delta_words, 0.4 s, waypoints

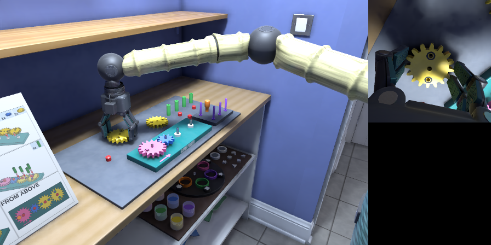R -220 454 812, 0 100 0, 97 0 -23, 86. Base. Camera 491, 0 45 89, 100 0 0

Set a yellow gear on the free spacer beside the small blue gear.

R right 62 up 24 cw 25 close 10 B500500500
